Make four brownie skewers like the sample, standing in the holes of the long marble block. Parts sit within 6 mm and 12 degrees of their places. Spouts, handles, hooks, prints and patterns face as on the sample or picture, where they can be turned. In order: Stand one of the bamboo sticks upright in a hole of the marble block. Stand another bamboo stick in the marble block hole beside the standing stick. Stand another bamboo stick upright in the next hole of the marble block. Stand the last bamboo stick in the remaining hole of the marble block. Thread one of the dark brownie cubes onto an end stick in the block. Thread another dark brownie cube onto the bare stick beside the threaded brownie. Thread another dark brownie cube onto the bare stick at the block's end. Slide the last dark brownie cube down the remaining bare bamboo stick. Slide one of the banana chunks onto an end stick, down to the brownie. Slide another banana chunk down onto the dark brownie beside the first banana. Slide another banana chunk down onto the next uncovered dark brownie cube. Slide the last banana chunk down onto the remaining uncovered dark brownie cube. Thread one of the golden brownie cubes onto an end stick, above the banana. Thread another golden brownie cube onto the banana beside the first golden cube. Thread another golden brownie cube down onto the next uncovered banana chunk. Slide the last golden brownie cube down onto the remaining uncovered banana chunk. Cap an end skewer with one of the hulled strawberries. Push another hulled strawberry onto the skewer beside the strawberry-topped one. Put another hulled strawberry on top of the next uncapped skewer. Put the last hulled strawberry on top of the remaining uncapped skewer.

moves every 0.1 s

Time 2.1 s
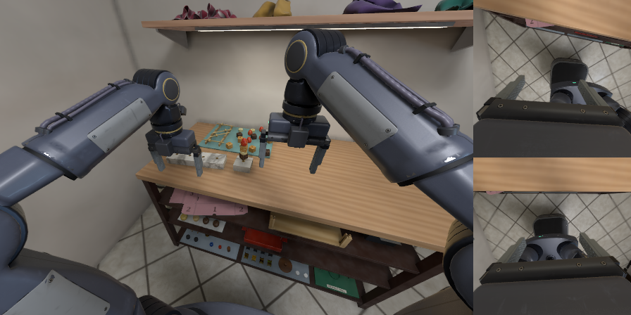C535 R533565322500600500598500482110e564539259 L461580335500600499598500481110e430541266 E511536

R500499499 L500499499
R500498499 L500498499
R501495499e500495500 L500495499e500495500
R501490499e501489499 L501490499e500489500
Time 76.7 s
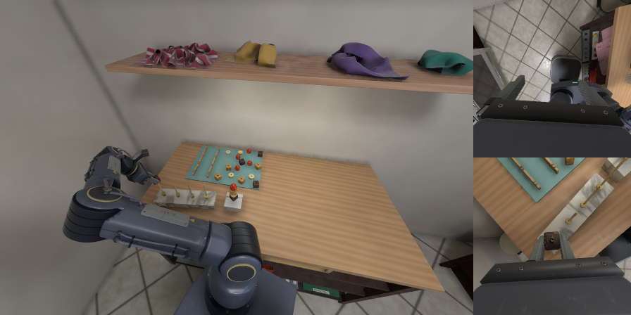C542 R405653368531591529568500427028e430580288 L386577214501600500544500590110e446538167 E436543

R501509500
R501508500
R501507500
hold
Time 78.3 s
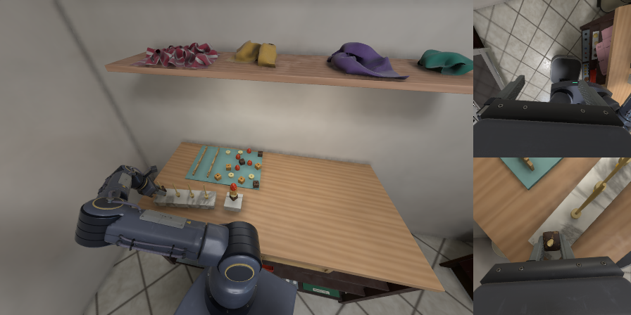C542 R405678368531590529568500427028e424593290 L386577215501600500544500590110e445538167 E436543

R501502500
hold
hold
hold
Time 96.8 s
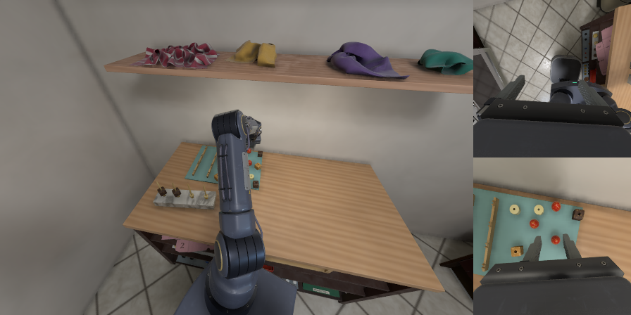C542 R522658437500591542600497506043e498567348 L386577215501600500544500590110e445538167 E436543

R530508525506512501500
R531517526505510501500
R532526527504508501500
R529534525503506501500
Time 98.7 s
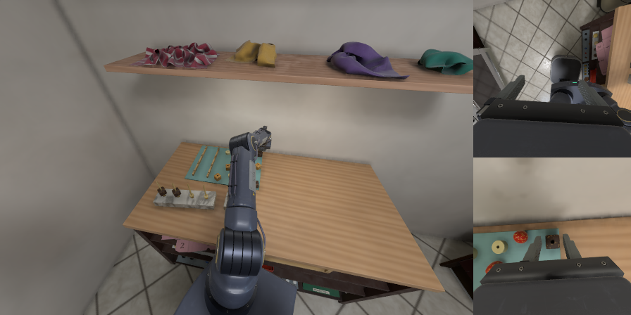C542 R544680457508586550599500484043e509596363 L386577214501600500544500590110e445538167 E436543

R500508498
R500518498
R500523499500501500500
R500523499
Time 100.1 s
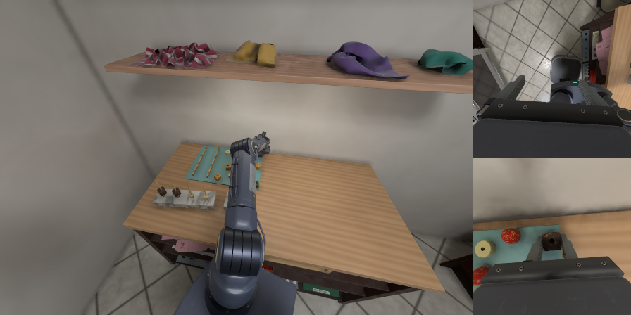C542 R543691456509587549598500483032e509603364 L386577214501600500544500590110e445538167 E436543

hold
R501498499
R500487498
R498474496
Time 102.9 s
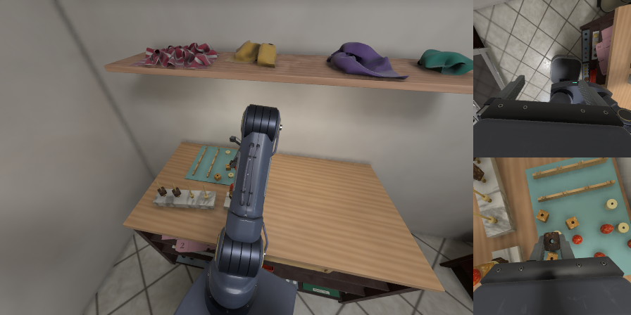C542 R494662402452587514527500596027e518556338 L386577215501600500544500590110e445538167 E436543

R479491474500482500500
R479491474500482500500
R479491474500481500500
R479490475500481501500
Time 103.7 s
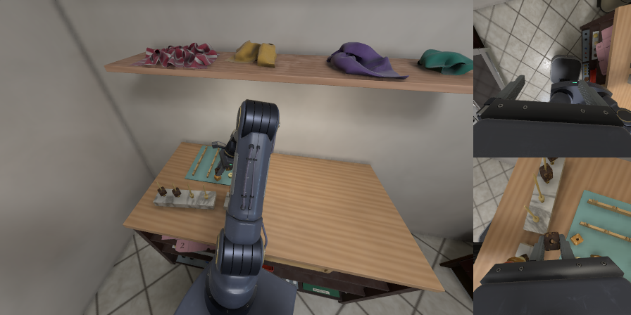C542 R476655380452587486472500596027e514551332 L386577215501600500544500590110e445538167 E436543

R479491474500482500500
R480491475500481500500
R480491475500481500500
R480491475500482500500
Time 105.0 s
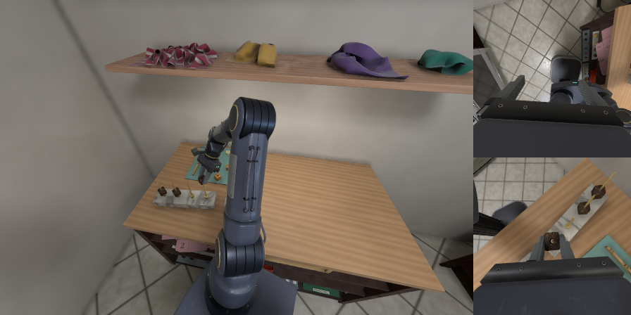C542 R461649363463586466432500573027e511549330 L386577215501600500544500590110e445538167 E436543

R501510500
R501510499
R501509499
R501509499
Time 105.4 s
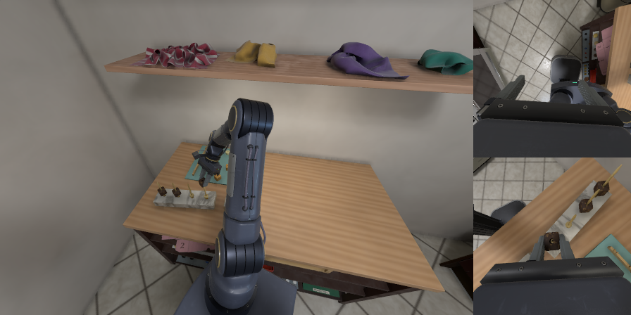C542 R461654363463586466432500573027e510550332 L386577215501600500544500590110e445538167 E436543

R501512499
R501516499
R501519499
R500521499
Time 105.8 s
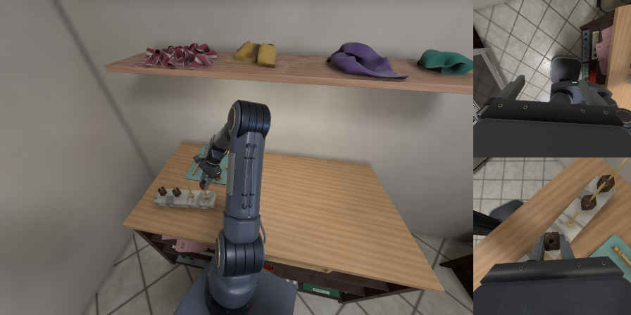C542 R461660363463586466432500573028e510553336 L386577215501600500544500590110e445538167 E436543

R500521499
R501520499
R501520499
R501521499
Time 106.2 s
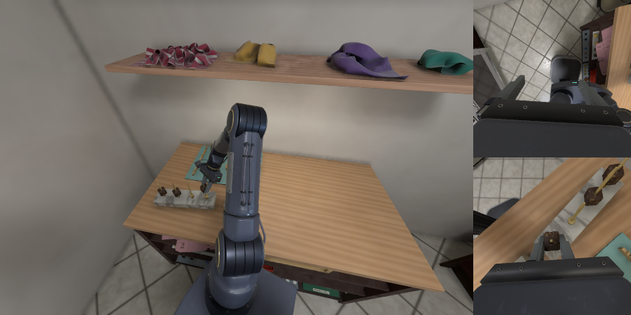C542 R461668363463586466432500573027e509557340 L386577215501600500544500590110e445538167 E436543

R501521498
R501520499
R501518499
R501515499
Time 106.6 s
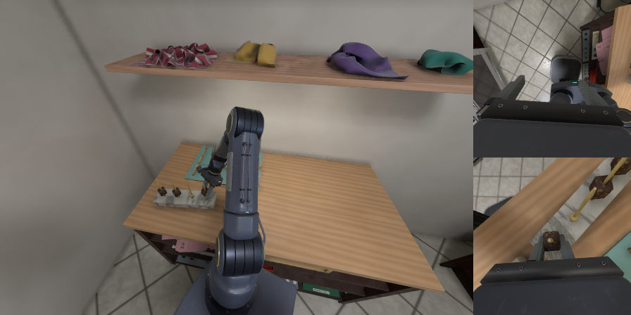C542 R461676363463586465432500573027e508562345 L386577215501600500544500590110e445538167 E436543

R500509499
R500504499
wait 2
R501499499
hold
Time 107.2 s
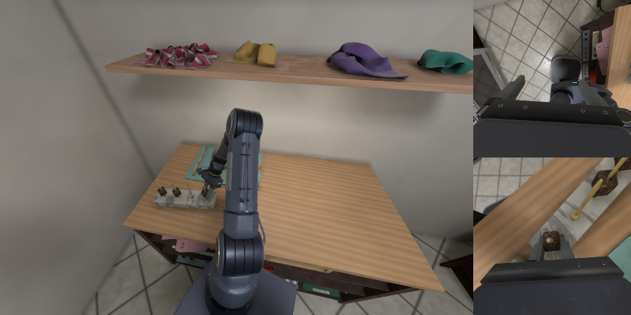C542 R461678363463586466432500573027e508563346 L386577215501600500544500590110e445538167 E436543

hold
hold
R500499499500500500512
hold
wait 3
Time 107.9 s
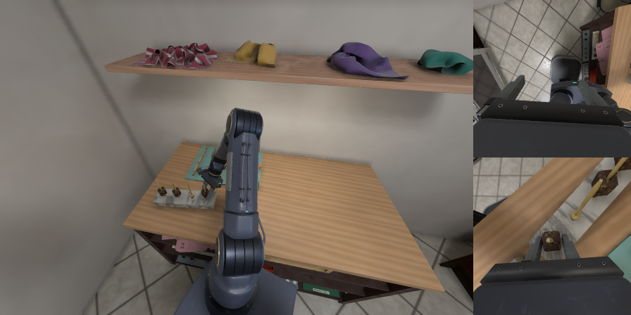C542 R461678363463586466432500573039e508563346 L386577215501600500544500590110e445538167 E436543

hold
hold
R501498499503500498500
R501496499506500494500
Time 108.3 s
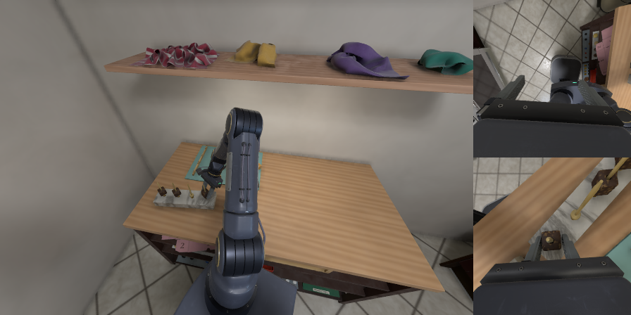C542 R461678363464587467432500574039e507562345 L386577215501600500544500590110e445538167 E436543

R501492499508500491500
R501489500510500489500
R501488500511500487500
R501488500512500487500
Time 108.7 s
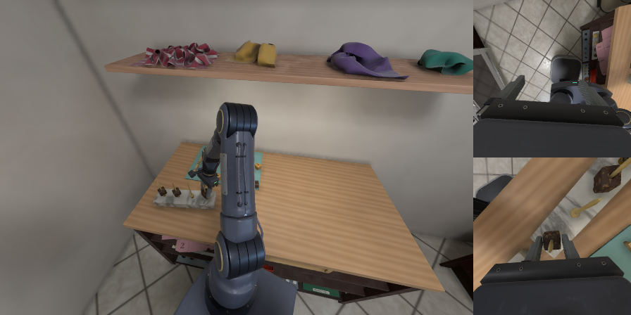C542 R462674363481596482432501574039e502555338 L386577215501600500544500590110e445538167 E436543

R501488500512500487500
R502488500511500488500
R501489500510500489500
R501492500508500492500
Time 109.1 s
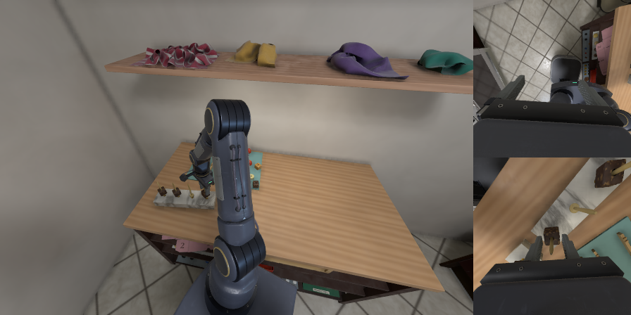C542 R462669364497600497432500573039e497549330 L386577215501600500544500590110e445538167 E436543

R501494500505500495500
hold
hold
R501500499500500500474
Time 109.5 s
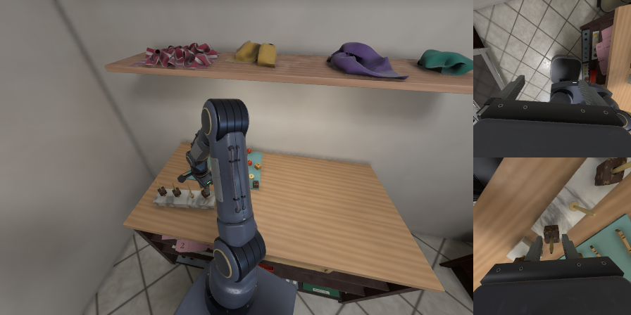C542 R462668364500600500432500574039e495548328 L386577215501600500544500590110e445538167 E436543

hold
hold
hold
hold
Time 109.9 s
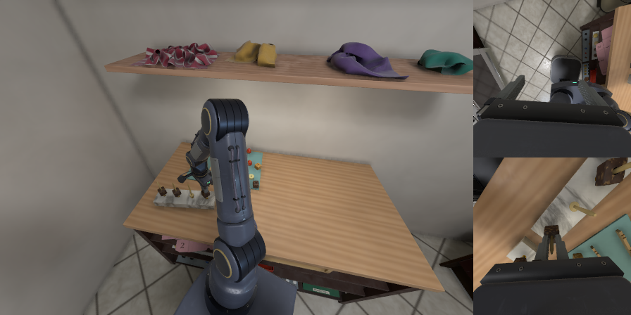C542 R462668363500600500432500574013e495548328 L386577215501600500544500590110e445538167 E436543

R500502500
R500508500
R501511499
R501510498
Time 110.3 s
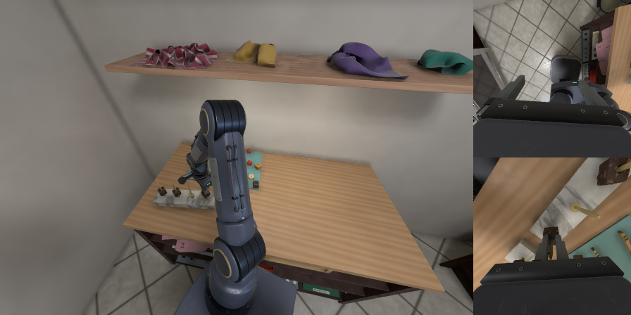C542 R462671364500600500432500574013e494549330 L386577215501600500544500590110e445538167 E436543

R501508499
R501505499
hold
hold
R502498499
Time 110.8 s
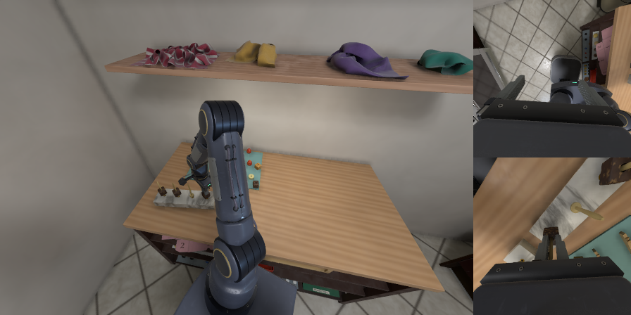C542 R462673364500600500432500574013e493550331 L386577215501600500544500590110e445538167 E436543

R502494500
R506487504
R511480508500500500530
R515476511
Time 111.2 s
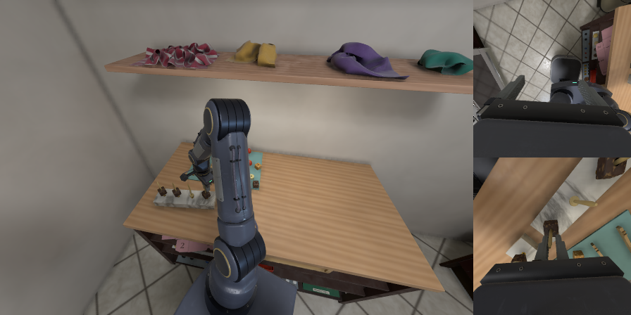C542 R465666366500600500432500574013e497548328 L386577215501600500544500590110e445538167 E436543

R518475514
R528479517
R537484518500501500500
R535493514499507502500
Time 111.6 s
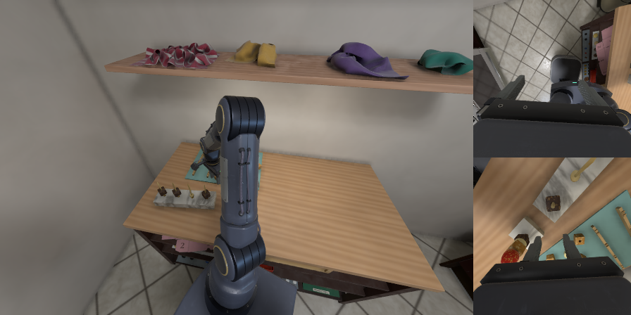C542 R476659373500600500433500574043e504545325 L386577215501600500544500590110e445538167 E436543

R529501509499513503500
R534507509499515503500
R543510511499515503500
R549511513499515504500
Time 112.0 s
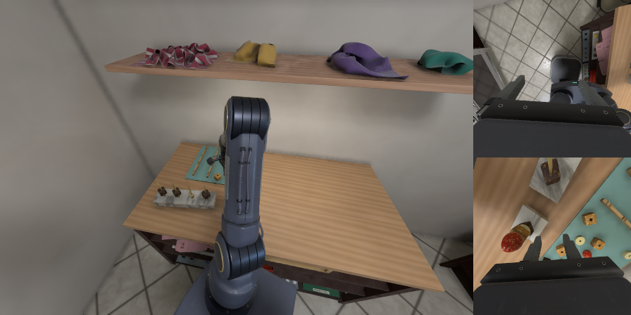C542 R493662378494600498452499588043e508546326 L386577215501600500544500590110e445538167 E436543

R548511513499515504500
R542510511498516504500
R536510510498516504500
R534512509499515503500
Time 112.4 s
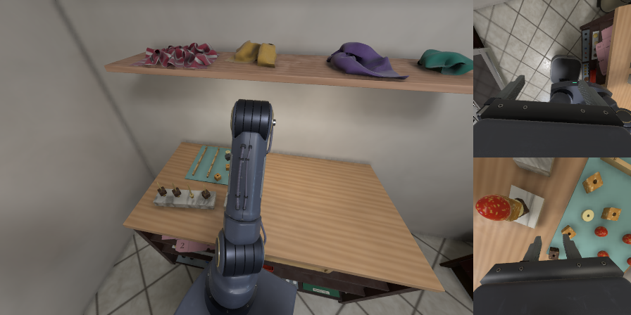C542 R508666383488599498471499596043e511550331 L386577215501600500544500590110e445538167 E436543

R536515509499514503500
R538520510499512503500
R538524510499510502500
R532523508500508501500
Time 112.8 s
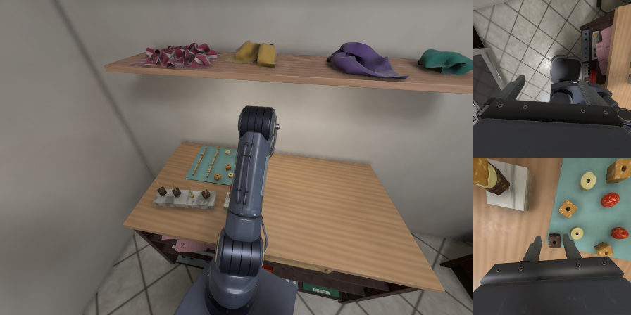C542 R524675387484599498488500599043e516558340 L386577215501600500544500590110e445538167 E436543

R523518505500506501500
R511510502500504501500
R503503500
hold
hold
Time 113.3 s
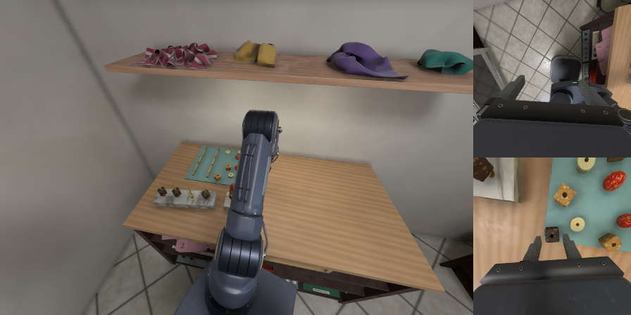C542 R530680389482598499495500600043e519563344 L386577215501600500544500590110e445538167 E436543

R500508499
R499517499
R499521499
R500518499
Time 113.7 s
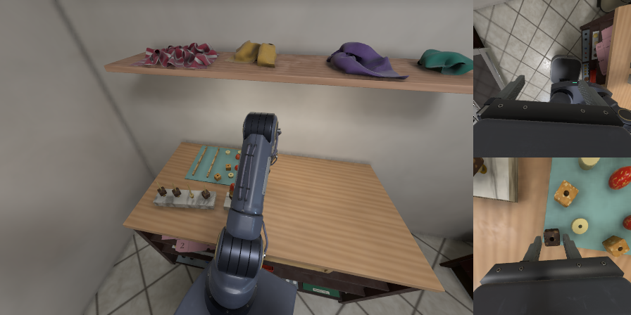C542 R530686389483598499495500600043e520566346 L386577215501600500544500590110e445538167 E436543

R500510499
hold
R500499499
R500499499501500500482
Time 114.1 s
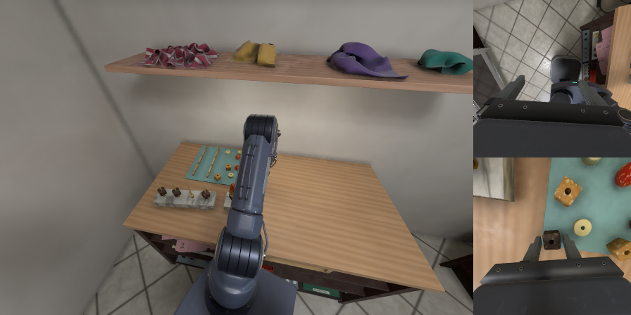C542 R530689389483598499495500600043e520568348 L386577215501600500544500590110e445538167 E436543

hold
hold
hold
hold
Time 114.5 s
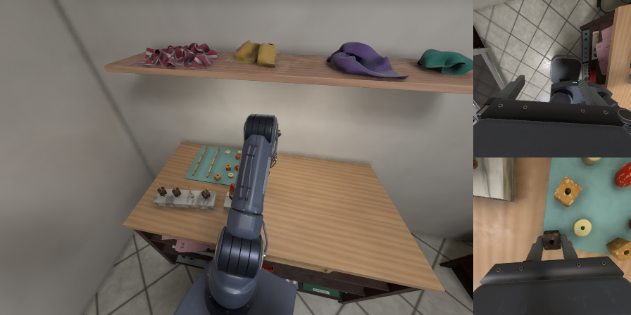C542 R530689389483598500495500600032e520568347 L386577215501600500544500590110e445538167 E436543

hold
R501497499
R500486499
R496474498
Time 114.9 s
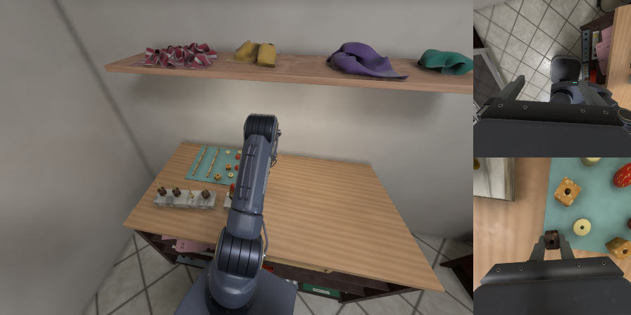C542 R530688389483598499495500600027e520566346 L386577215501600500544500590110e445538167 E436543

R485468495500499500500
R473467491500497500500
R466471489500493500500
R462477488500489500500
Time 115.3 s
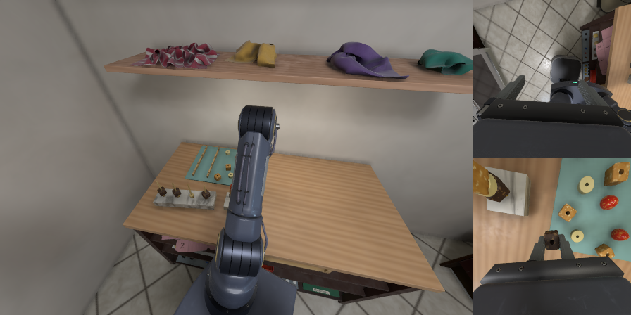C542 R522675387483599499492499600027e515556338 L386577215501600500544500590110e445538167 E436543

R460479488499488500500
R455477487499488500500
R455477487500489500500
R454477486500489500500
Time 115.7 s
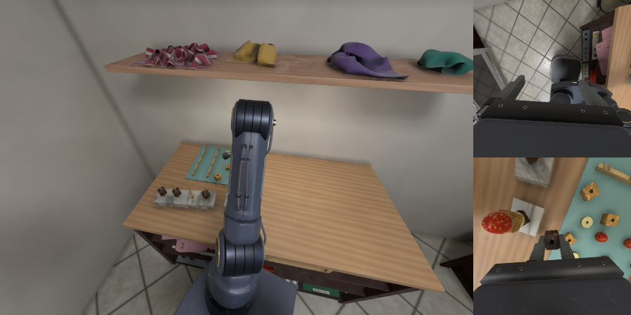C542 R501665381484599496472500596027e511549330 L386577215501600500544500590110e445538167 E436543

R455477486500489500500
R455477487500489500500
R454476487500489501500
R455477487500490501500
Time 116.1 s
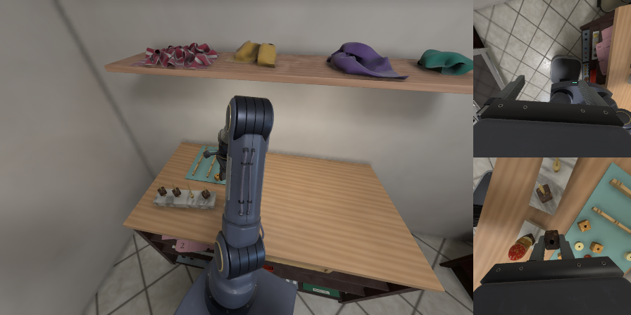C542 R482655376485599493457500590027e509545324 L386577215501600500544500590110e445538167 E436543

R456477487500489500500
R458478487500488500500
R463482488500488500500
R465485489500488501500
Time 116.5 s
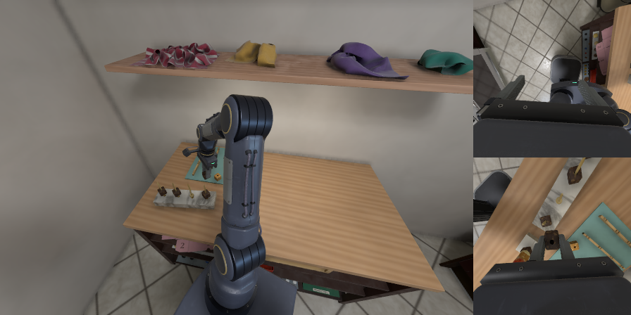C542 R463646371487599491442500582027e507544322 L386577215501600500544500590110e445538167 E436543

R461490489499490501500
R456493487500493500500
R461498488500495500500
R473501491500496500500
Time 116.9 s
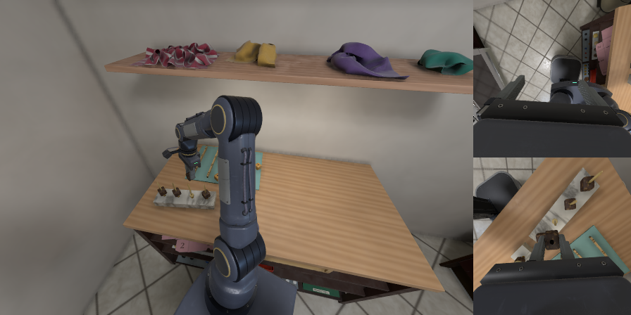C542 R447643366488599489433500575027e501545325 L386577215501600500544500590110e445538167 E436543

R486501495
R496500498
R501499500500500501500
hold
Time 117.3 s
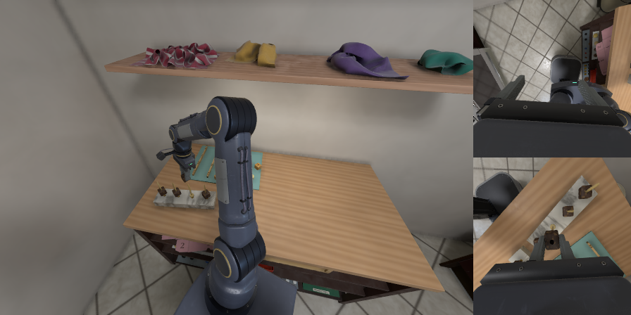C542 R443644365488599489432500573027e499546326 L386577215501600500544500590110e445538167 E436543

hold
hold
hold
R501500499
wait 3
R501510500
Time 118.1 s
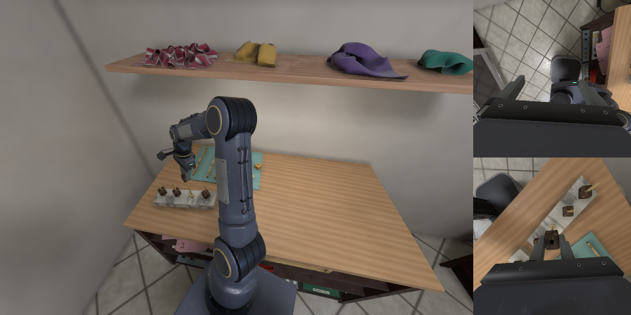C542 R443644365487599488432500573027e499546326 L386577215501600500544500590110e445538167 E436543

R500520500
R500520500
R500513499
R501509499
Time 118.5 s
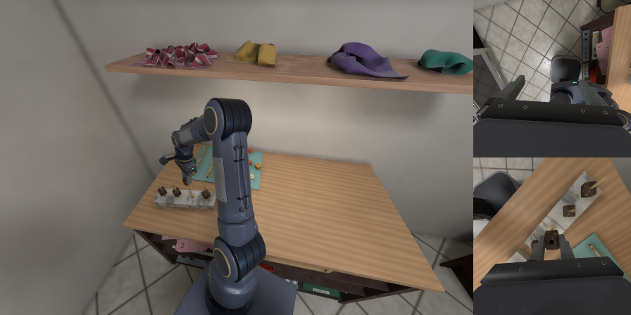C542 R443652365487599488432500573027e497548328 L386577215501600500544500590110e445538167 E436543

R501509499
R501508499
R501506499
R501504499
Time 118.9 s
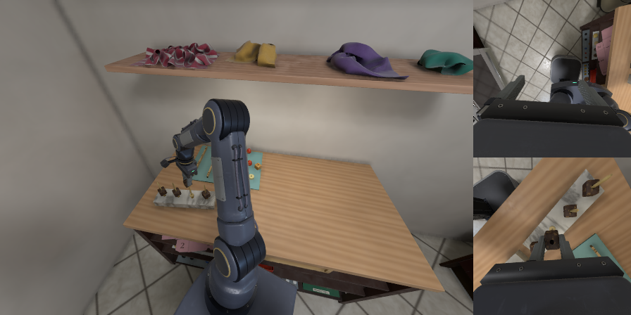C542 R443655365487599489432500573027e496549330 L386577215501600500544500590110e445538167 E436543

hold
hold
R501501499
R501499499
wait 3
R500499499500500500513
hold
hold
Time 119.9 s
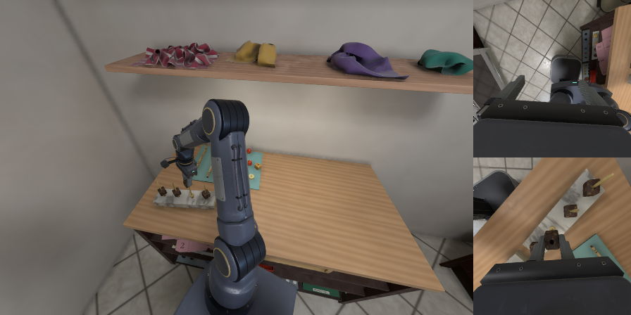C542 R442655365488599488432500573027e496549330 L386577215501600500544500590110e445538167 E436543

R501499500
hold
hold
hold
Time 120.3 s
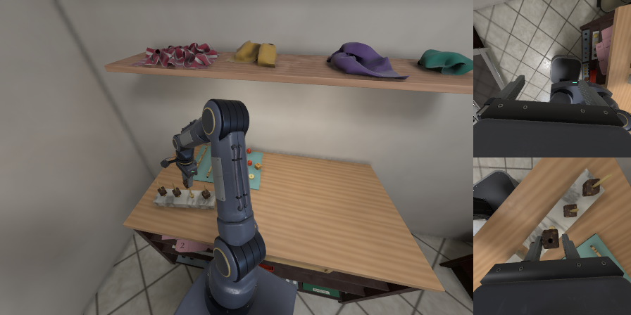C542 R443655365487599488432500573040e496549330 L386577215501600500544500590110e445538167 E436543

R501495499503500497500
R501489499507500493500
R501485499508500491500
R501486500508500492500
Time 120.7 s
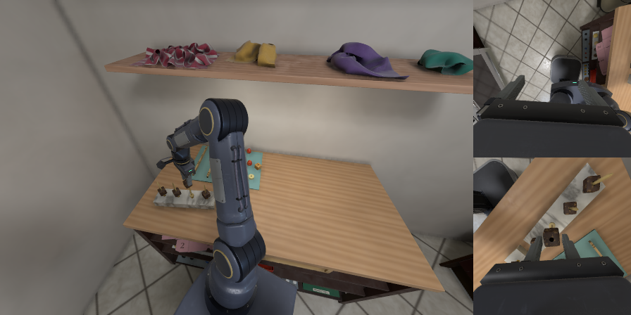C542 R443652365496600496432500573040e495547327 L386577215501600500544500590110e445538167 E436543

R501491501505500495500
R501496500
hold
R500499499500500500473
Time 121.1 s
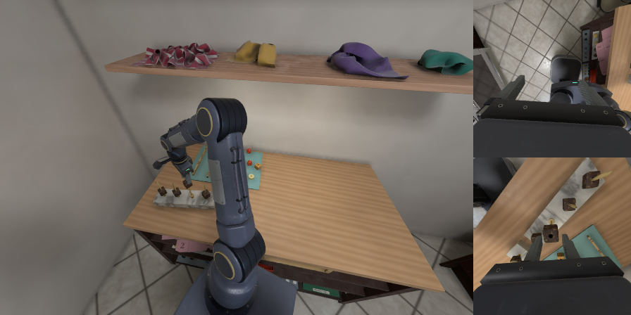C542 R443649365500600500432500573040e494546326 L386577215501600500544500590110e445538167 E436543

hold
R501500499
R501500499
hold
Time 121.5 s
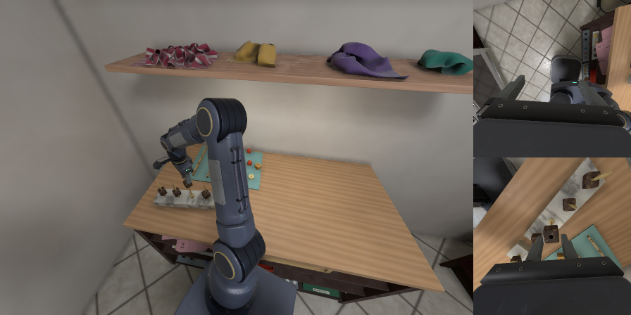C542 R443650365500600500432500573029e494546326 L386577215501600500544500590110e445538167 E436543

hold
hold
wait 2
R501503499
R501509499
